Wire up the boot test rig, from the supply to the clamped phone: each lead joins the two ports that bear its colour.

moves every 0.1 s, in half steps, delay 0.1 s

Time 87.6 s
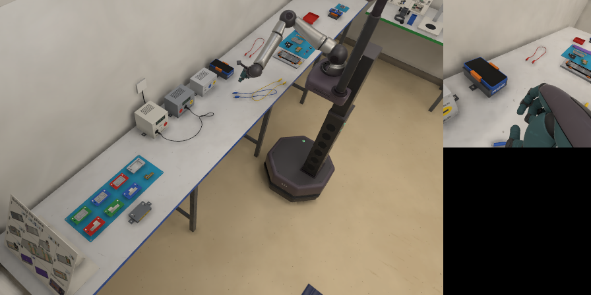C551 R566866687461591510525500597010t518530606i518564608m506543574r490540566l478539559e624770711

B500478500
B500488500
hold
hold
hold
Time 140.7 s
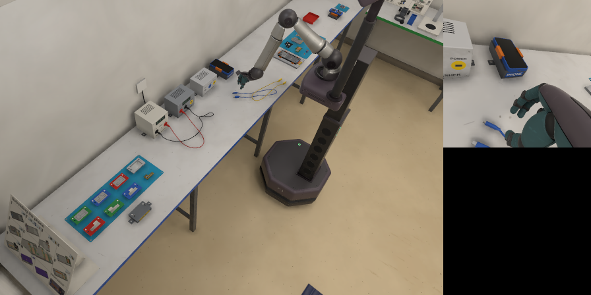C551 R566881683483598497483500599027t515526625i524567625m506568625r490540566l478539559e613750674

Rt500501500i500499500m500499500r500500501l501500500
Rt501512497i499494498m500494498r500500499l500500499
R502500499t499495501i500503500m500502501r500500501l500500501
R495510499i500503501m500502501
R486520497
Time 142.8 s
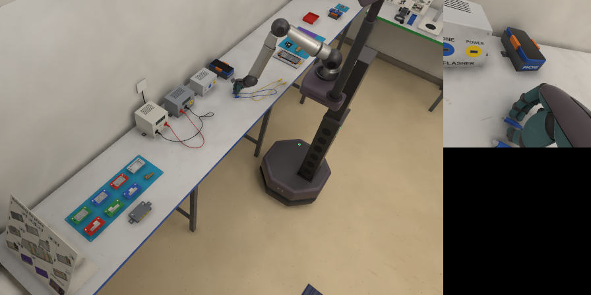C551 R559894682483599497482500598013t515532624i524560626m506562625r490540566l479539560e606762673

Rt500504500i500494500m500495500
Rt500504500i500494499m500495500
Rt500505500i500496499m500495500
Rt501500500i500499499m500497500
Rt501508497i499495498m500497498r500500499l500500499
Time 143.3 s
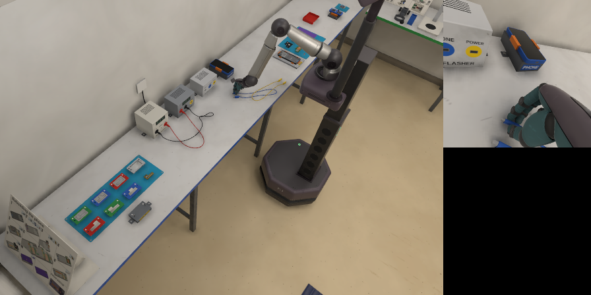C551 R559894682483599497482500598004t515536625i524553626m506555626r490540566l479539560e606762673

Rt502516494i498492497m499494496r500500497l500500497
Rt502522491i497489496m499492495l501500497
Rt502520492r500500497
Rr500500497l501501498
R503494501l501500498
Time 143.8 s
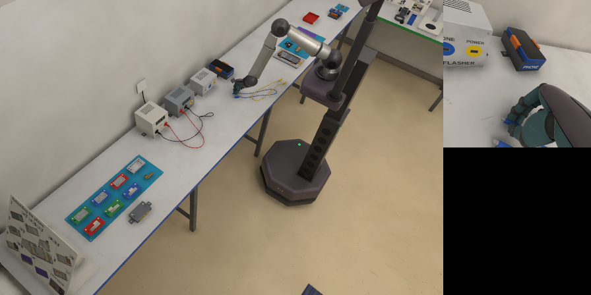C551 R559894681483599497482500598001t515538624i524553626m506555625r490540563l479539557e606762673

R503484501r500500497l500500498
R503472501
R503460501r500501497l500500498
R504454502
R501450502i497489495r500501498l500501498
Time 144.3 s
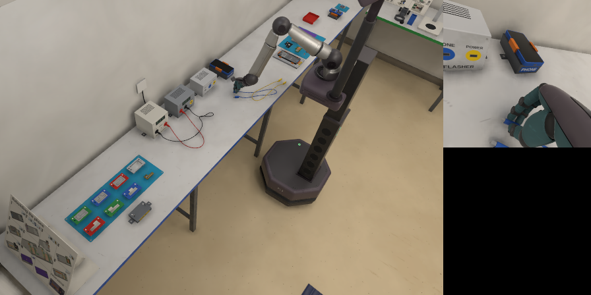C551 R560888681483599497482500598001t515538624i524553626m506555625r490541558l479540553e608757674

R503460501
R503476501
Rr500501499l500501499
hold
hold
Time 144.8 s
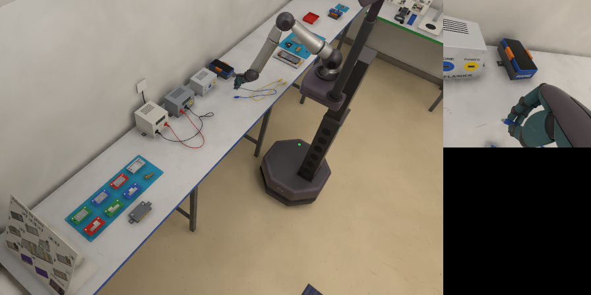C551 R560883682483599497482500598001t514538624i523553625m506555625r490542556l478541551e611753674

Rr499501499
hold
R502498499
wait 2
R502498499
R505494504493504500500t504528487i496484493m499487493
R509488511480510498500t505535481i495480491m499484491
R512484521468516498500t506535481i497479490
R516486526463520497500i498478489
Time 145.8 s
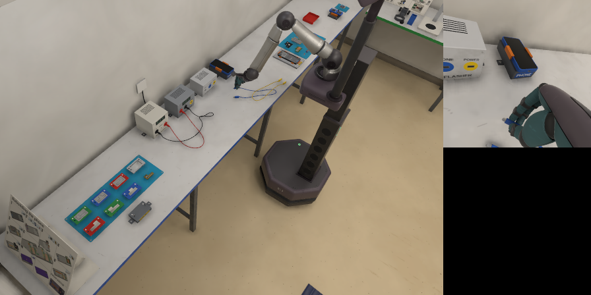C551 R560882682484598491486507599000t514539624i522553626m506554624r490543556l478541551e613751679

R518488526461522498500t505535481
R518492526461522498500
R519494528462520500500i495480490m498484490
R519498528461520501500
R522500529462520502500
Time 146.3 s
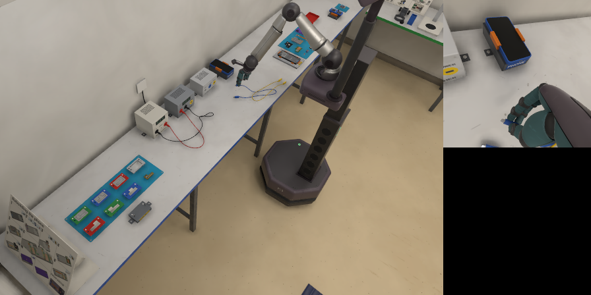C551 R563880687481592465502536593000t514538624i523552626m506555625r490543556l478541551e623750697

R522502529462520502500
R521502527463520504500
R521504527463522504500
R521506527461522505500
R521508527462522507500
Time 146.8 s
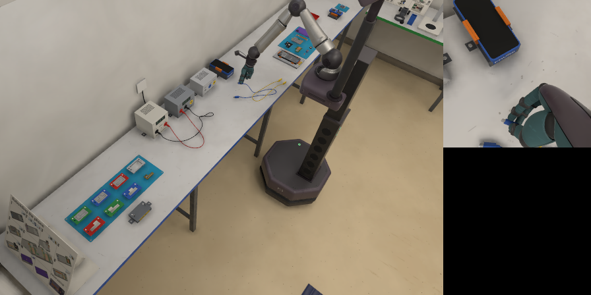C551 R568880693470575441517564575000t514538624i523553626m506554625r490543556l478541551e636756717

R521508527462520507500
R520508525463520508500
R520510525463520508500
R518512526462520511500
R517512525462522511500
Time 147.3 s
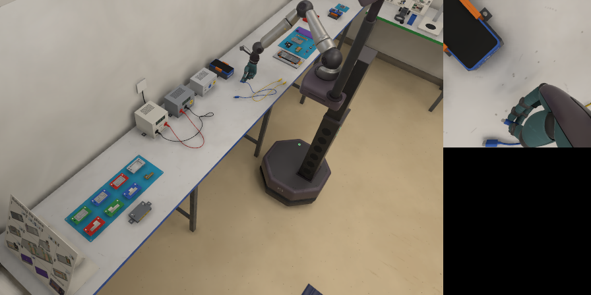C551 R571882698457556429522582552000t514538624i523553626m506554625r490543556l478541551e654771735

R517512525463522513500e585584547
R515512524465522512500
R515514524466520514500
R510516524464520515500
R510516524465520516500
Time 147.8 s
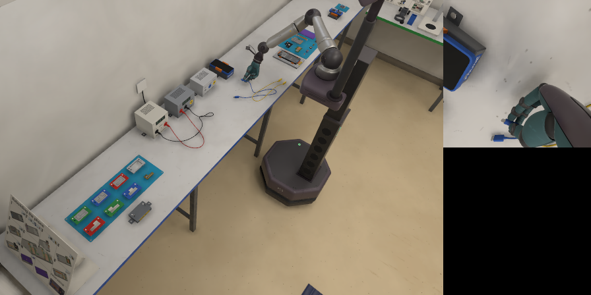C551 R573884703441530425520595523000t514538624i523553626m506554625r490543556l478541551e673791743

R507516524465522516500e585620502
R502516522466522518500e581624491
R500512519473518517500
R499506510485510509500
hold
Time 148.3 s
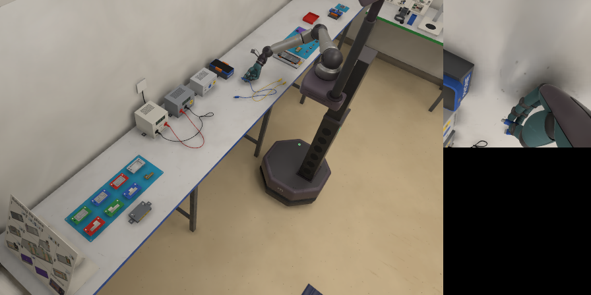C551 R573886709427503431509600496000t514538624i523553626m506554625r490543556l478541551e688814742

hold
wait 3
R501500497
R501500495
hold
hold
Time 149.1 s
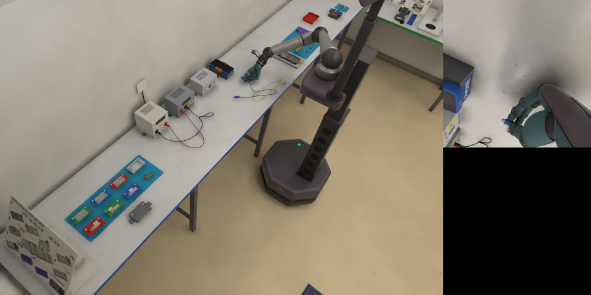C551 R573886709427503432508600495000t514538624i523553626m506554625r490543556l478541551e688814742

hold
R489498509502500499500
R475498520502502496500
R461496528504502495500
R456496531504502495500
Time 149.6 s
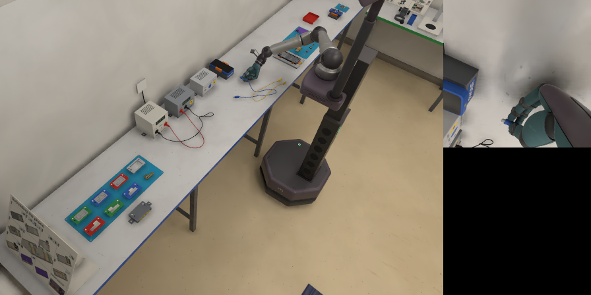C551 R569886712426505432510599496000t514538624i523553626m506555625r490543556l478541551e684814742

R456496531504502495500e460510496
R459498529504502495500
R466498525
R473498521503502498500
R481498514
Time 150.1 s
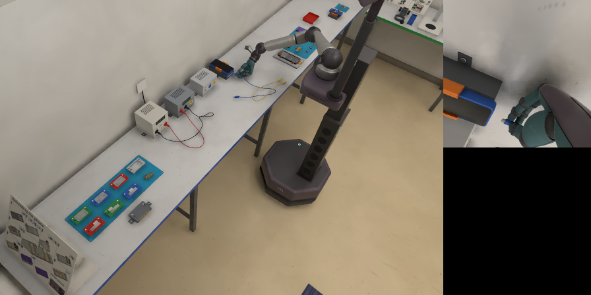C551 R560886718426509433513599499000t514538624i523553626m506555625r490543556l478541551e676815742

R486498511
R488498507
R491498505
R493498504
R495498503
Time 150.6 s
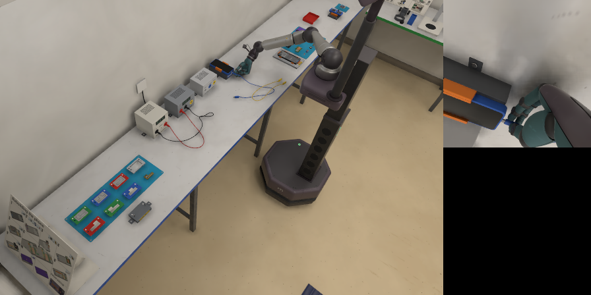C551 R558886720426509434513599499000t514538624i523553626m506555625r490543556l478541551e674815741

R495498503
R495498503
hold
hold
R497498502t507534482
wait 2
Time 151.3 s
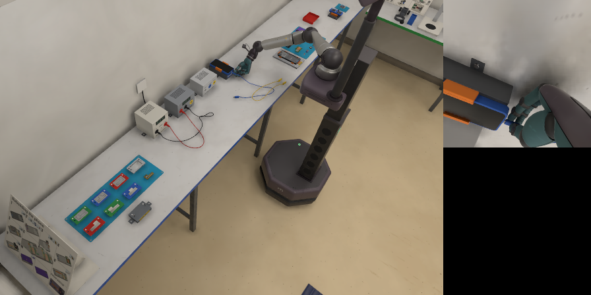C551 R557886721426509433513599499000t513539623i523553626m506555625r490543556l478541551e673816741

R495498503t510546469i493472484m499477485
R491496505t511548465i493471482m498475484
R488494507t511549464i492471482m499475483
R487492510
R487490510
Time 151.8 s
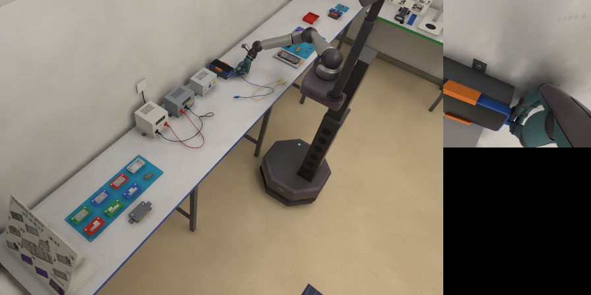C551 R556886721426510433514599499000t513539623i524552626m506555625r490543556l478541551e671816741

R487488510
R484486512
R482486513
R483486515
hold
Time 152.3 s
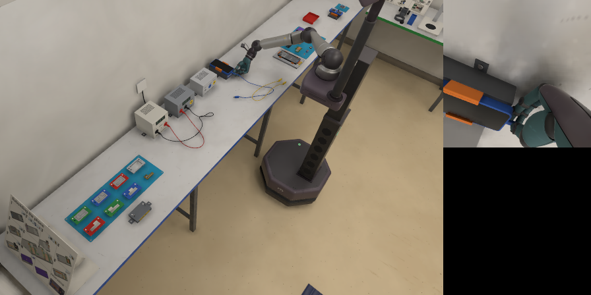C551 R556886722427510433515599499000t512540623i524553626m505556625r490543556l478541551e670816740

hold
R489490509
R492492507
R497496502501502502500
R500498500500500500500
R503498498
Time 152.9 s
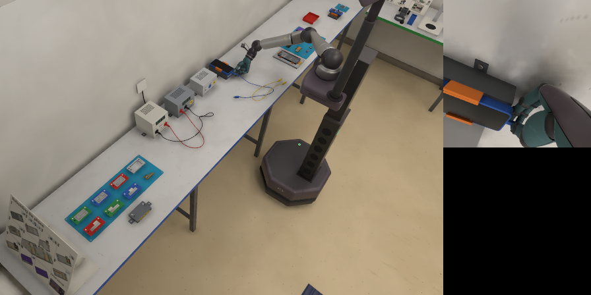C551 R556886721427510433515599499000t512540623i524553626m505555625r490543556l478541551e670815741

R505498497t512548464i492471483
R505498497
hold
hold
Rt505528486i496484493m500486492
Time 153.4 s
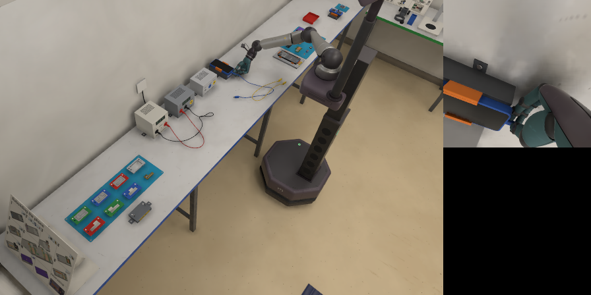C551 R556886721426510433515599499000t513540623i524553626m506555625r490543556l478541551e671815741

R503500498500498500500t499500500i500499500m500499500
Rt500498500i500502500m499502500
Rt499496500i500504500m497503500
Rt500495500i500510500m499507500r500499502l500499501
Rt502494500i499508499r501497503l500499504
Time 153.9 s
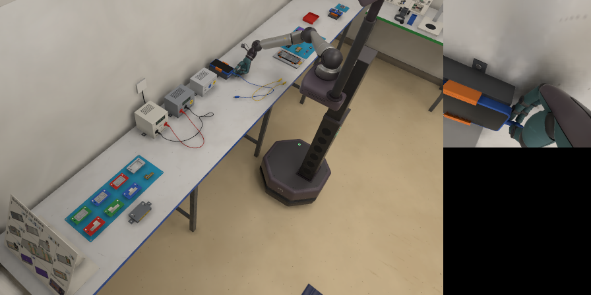C551 R556886721427510432515599499009t512535623i524559626m506560625r490542556l478541551e671815741

R502498499t502497501i499504499m500502500r500498506l500499503
Rr500499504l501499505
R507498500t501500501i500499500m501499500r500500503l501499504
R516496504r500500502l501499504
R531492509r500500502l500500502
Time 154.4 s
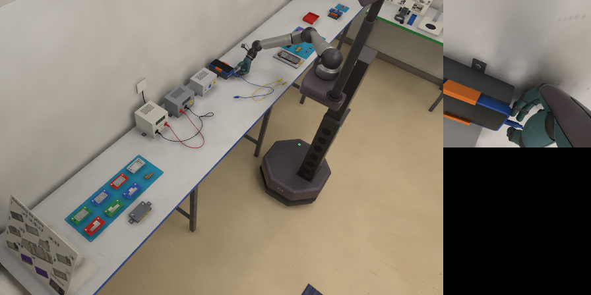C551 R557886721427510432515599499015t515531624i523562625m507562625r490540563l479539558e672815741

R543488514r500500502
R552476508r500500502l500500501
R555462497r500500502
R547454488508498498500e541440513
R531458481521496492500e512416512
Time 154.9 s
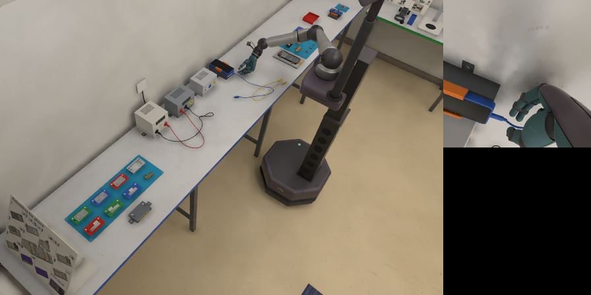C551 R569879722427513432516599502015t515532625i523562625m507561625r490540566l478539560e683809743

R514462480534492486500e482392509
R502468476539490483500e456384501
R496470474539490483500
R492470472540492485500
R490474471540492485500
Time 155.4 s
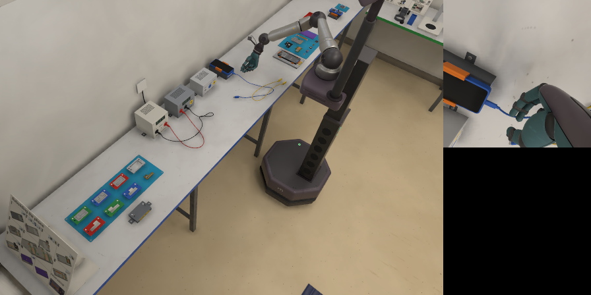C551 R569874718434538435525592529015t515532625i523562625m507561625r490540566l478539560e675784743

R486476469542490484500
R484478470542490484500
R483480468542490484500
R482480471541492487500
R481482469541492487500
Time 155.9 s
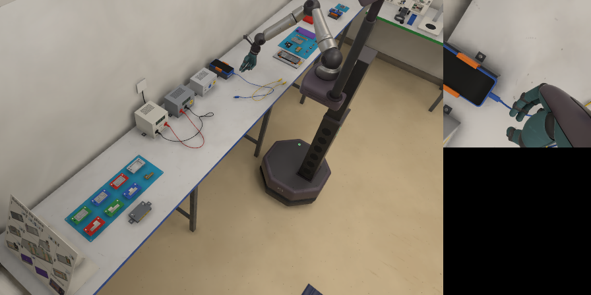C551 R566870712445565448532574558015t515532625i523562625m507561625r490540566l478539560e655760731

R481482469541492487500
R481482469541490487500
R480482470542490488500
R481484469542490488500
R481484469542492488500
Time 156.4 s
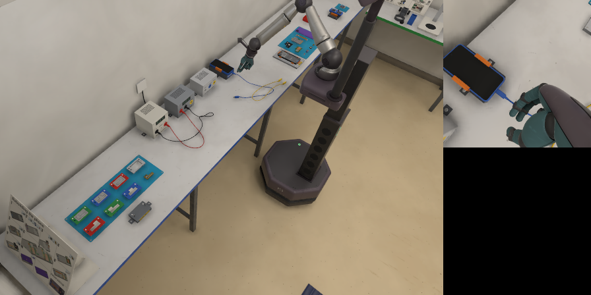C551 R561867705457585471533545583015t515532625i523562625m507561625r490540566l478539560e637748713

R481486469543492490500
R481484469543492490500
R481486469543492490500
R483484468543492490500
R484486470541490491500
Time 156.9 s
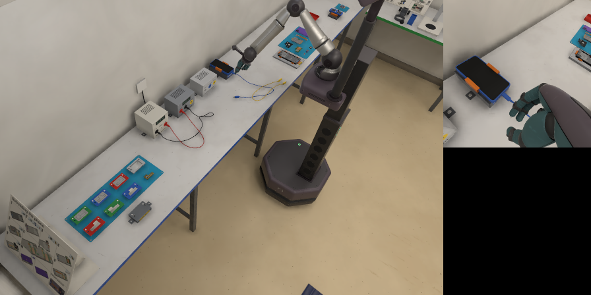C551 R557865700464593496530516594015t515532625i523562625m507561625r490540566l478539560e624747696

R493490462534488494500t500495500i500505500m500506500
R507502454520482495500
R525514445509474495500
R540524438501468495500
R547532434499466494500
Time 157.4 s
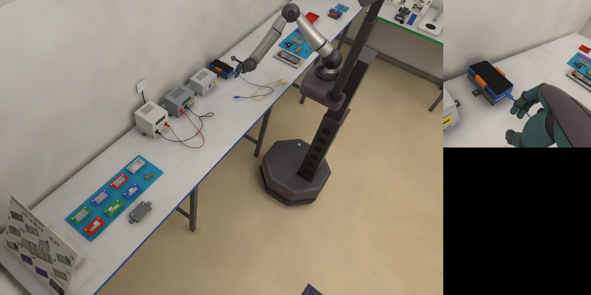C551 R559866689468595505514499599025t515527625i523567625m507567625r490540566l478539560e618747686

R549540435499464494500
R545546440499464494500
R539548448500468496500
R530546461498472497500
R520542471499478498500
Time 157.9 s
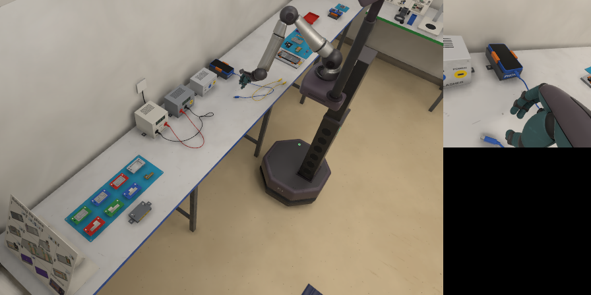C551 R568876676472596497488500599025t515527625i523567625m507567625r490540566l478539560e615750682

R510532482499484498500
hold
hold
R503498501
hold
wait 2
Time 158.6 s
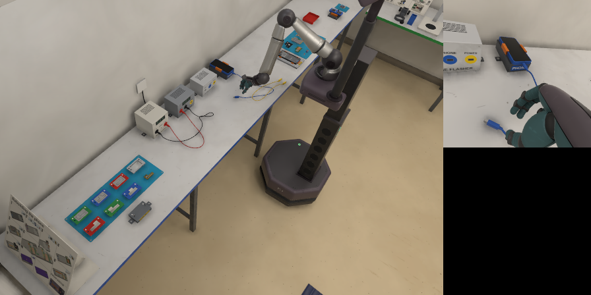C551 R569881673473596494481500598025t515527625i523567625m507567625r490540566l478539560e613753681

hold
R502498503
R503498505
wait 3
R488502496
R473506491
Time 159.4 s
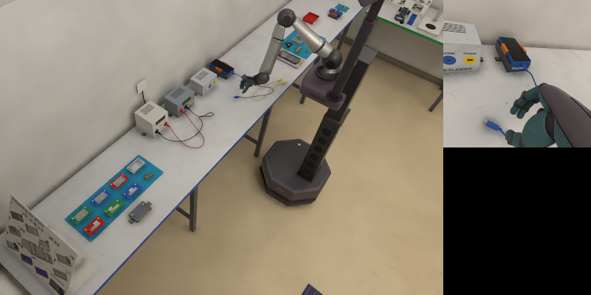C551 R569881674473596494481500598025t515527625i523567625m507567625r490540566l478539560e613753682

R465518489
R466530490
R477542493503500501500
R489544497
R499540498
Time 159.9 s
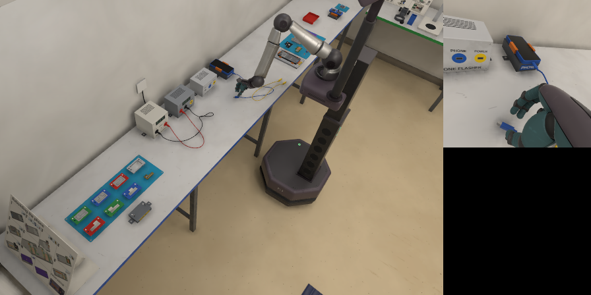C551 R562888672473596496481499598025t515527625i523567625m507567625r490540566l478539560e608761679

R503534501
R504524500
R505518501
hold
hold
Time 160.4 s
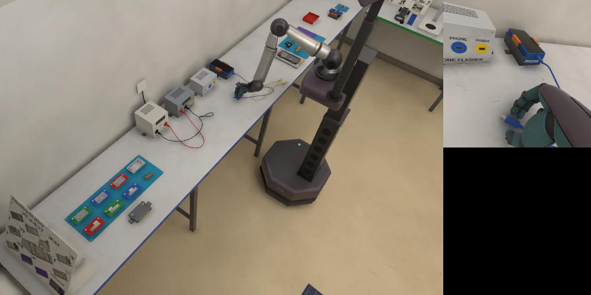C551 R562894672473596496481499598025t515527625i523567625m507567625r490540566l478539560e606766679

hold
Rt500507500i500495500m500496500
hold
R502500499t500506500i500495500m499496500
Rt500505500i500495500m499496500
Rt500505500i500495500m500496500
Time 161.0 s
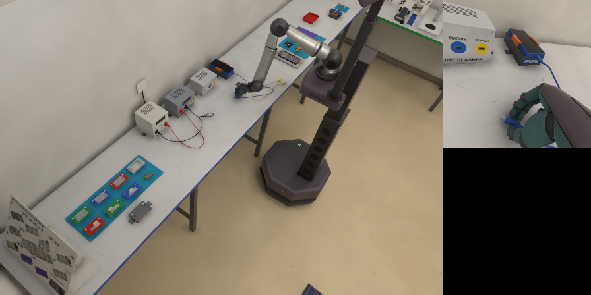C551 R562894672473596496481499598013t515534625i523560625m506563625r490540566l478539560e606766679

Rt500505500i500495500m500496500
Rt500505500i500495500m500496500
Rt500500499i500499500m500496501
Rt500500499i500500499m500496500
Rm500495500
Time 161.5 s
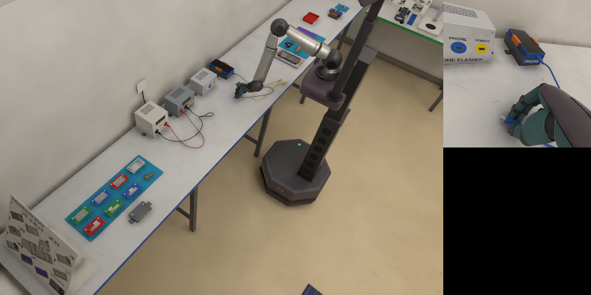C551 R562894672473596496481499598007t515536625i524557626m507559626r490540566l478539560e606766679

Rm500494500
Rt501505498i499497499m500499499
Rt501513495i499494498m499496497r500501498l501500498
Rt502520493i498491497m499493496r500500497
Rt502519493i498490497m499491496r500500497l501500497
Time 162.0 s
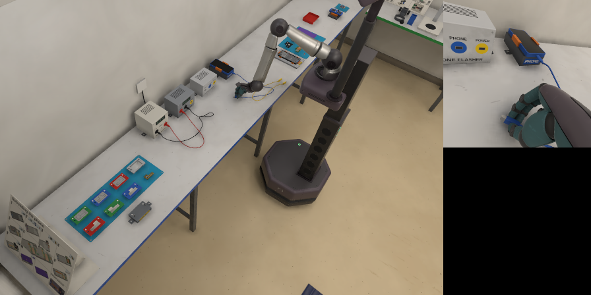C551 R562894672473596496481499598003t515539624i524557625m506557625r490540564l479539558e606766679

Rr500500497
R503496501i498490496r500500497l501500497
R503486501r500500497
R503472501t501515495i499492497m500493497r500500497l500500498
R503458501t501512496i499493498m500494498r500501497l500500498
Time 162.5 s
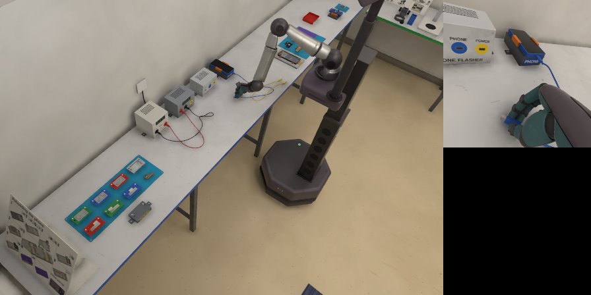C551 R562892672473596496481499598003t515539624i523556625m506557625r490540560l479539554e607764679

R503452501l500500498
R503450501m499494497r500501498l500501498
R503460501
hold
Rr499501499l500501499
